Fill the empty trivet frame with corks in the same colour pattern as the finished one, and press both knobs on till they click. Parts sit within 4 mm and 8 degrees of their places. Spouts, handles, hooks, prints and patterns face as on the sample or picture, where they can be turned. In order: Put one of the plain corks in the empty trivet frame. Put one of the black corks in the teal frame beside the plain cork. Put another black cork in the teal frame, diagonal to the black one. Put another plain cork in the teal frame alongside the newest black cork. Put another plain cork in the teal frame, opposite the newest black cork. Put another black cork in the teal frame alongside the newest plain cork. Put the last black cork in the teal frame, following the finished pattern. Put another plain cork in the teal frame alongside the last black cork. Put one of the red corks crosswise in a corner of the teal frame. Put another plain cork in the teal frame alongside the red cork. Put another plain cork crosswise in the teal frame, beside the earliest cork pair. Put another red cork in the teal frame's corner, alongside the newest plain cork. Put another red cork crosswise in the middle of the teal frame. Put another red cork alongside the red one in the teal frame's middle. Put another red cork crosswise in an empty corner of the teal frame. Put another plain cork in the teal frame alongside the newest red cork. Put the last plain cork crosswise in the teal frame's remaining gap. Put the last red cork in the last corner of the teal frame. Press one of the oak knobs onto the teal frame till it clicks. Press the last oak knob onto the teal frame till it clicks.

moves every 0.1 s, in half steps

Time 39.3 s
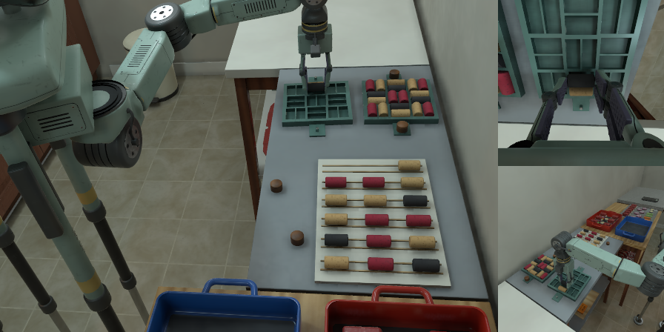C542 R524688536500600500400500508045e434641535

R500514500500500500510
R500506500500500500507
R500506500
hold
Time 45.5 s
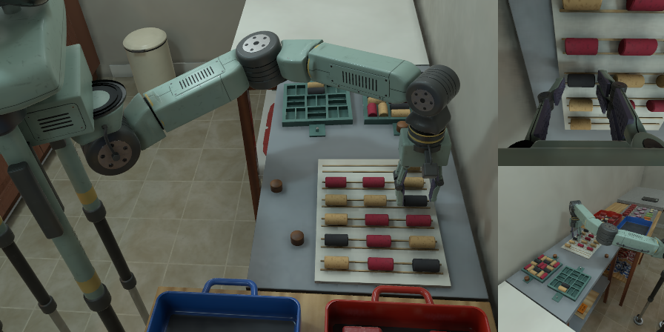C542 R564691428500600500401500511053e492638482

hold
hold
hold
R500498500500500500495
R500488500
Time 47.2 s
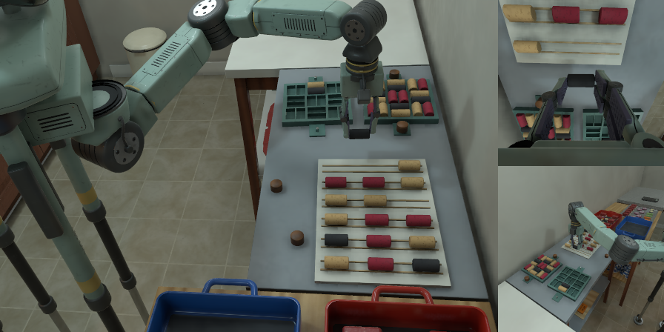C542 R540678473501600500400501510045e465631516

R446500599
R448500599
R450500598
R448500599500498500500
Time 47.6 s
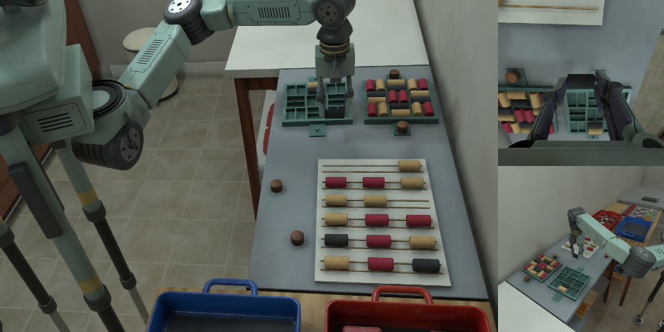C542 R531678491500600500400500510045e449633527

R448500599
R449500596
R448502599
R448504599501498502500
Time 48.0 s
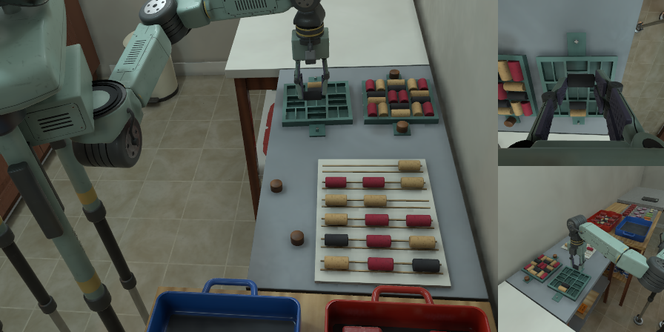C542 R518678514501600500400501509045e433635534

R450506594
R457514581
R466524562
R483530534
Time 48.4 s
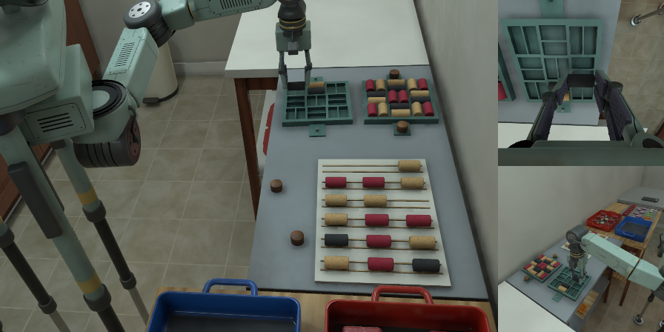C542 R510682530500600500400500508045e422638537

R493528512
R501518502
R500510500
hold
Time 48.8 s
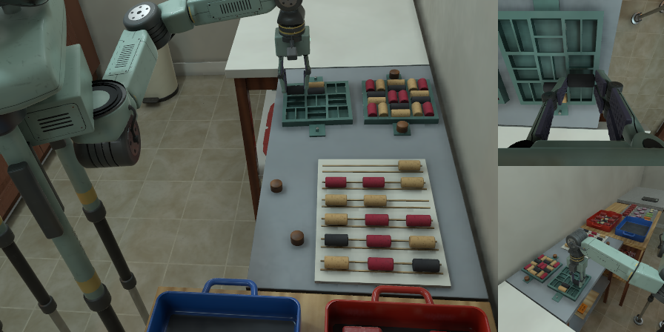C542 R510685531500600500400500508045e421640538

hold
hold
R500508500
R500516500
R500520500
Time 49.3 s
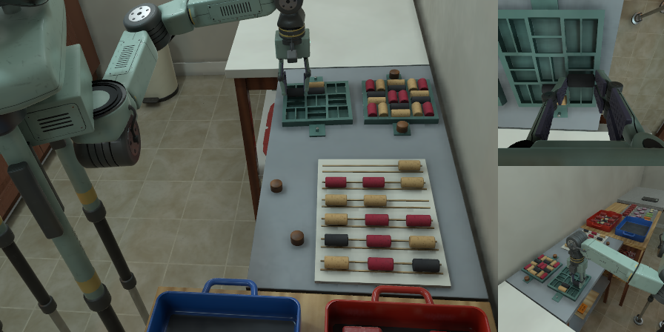C542 R510688531500600500400500508045e421641538

R500518500
R500516500
R500512500500500500510
R500508500500500500507
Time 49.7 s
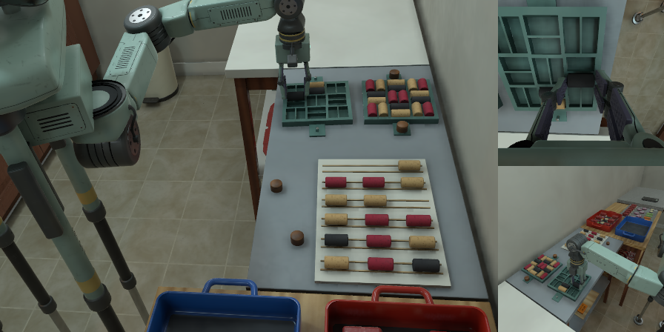C542 R509690531500600500400500508049e420642538

hold
hold
R500498500
R500486500
R500476500500500500477
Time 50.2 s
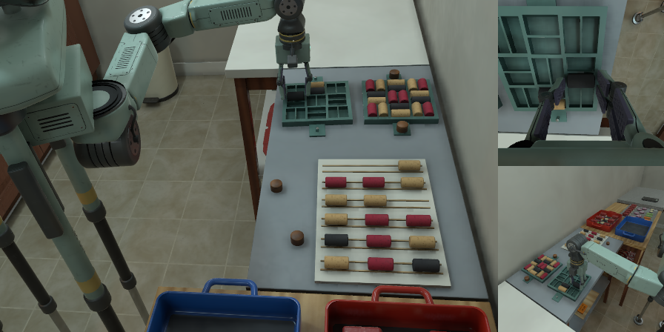C542 R510690531500600500400500508052e420642538

R500478500
hold
R500500500499500498500
R500504500501500496500
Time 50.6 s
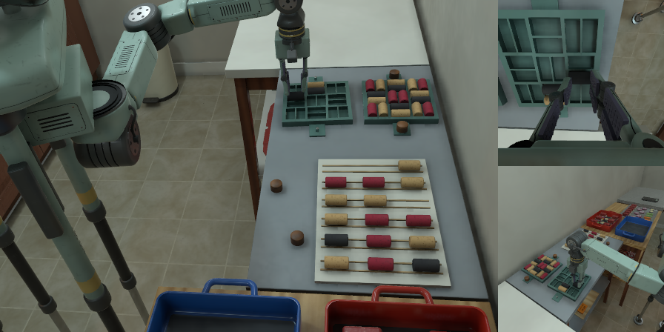C542 R510687530501600500400501508029e420641538

R500506500
R500510500499500498500
R500514500
R500518500
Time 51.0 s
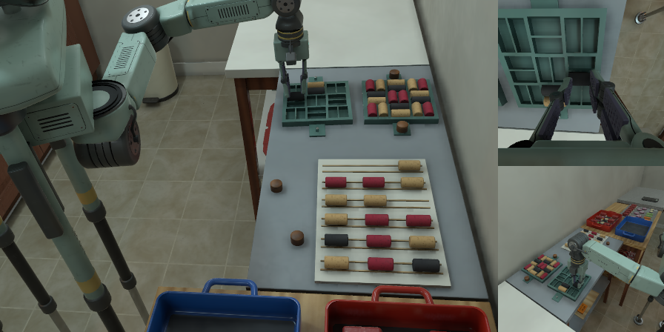C542 R510689530503600500400503508029e419642538

R500524500
R500526500
hold
R500516500
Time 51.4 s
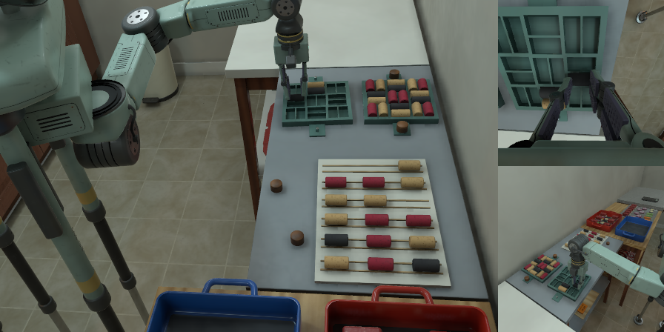C542 R509690531503600500400503508029e419643538

hold
hold
R500498500
R501480498500500500525
R513460482500500500500
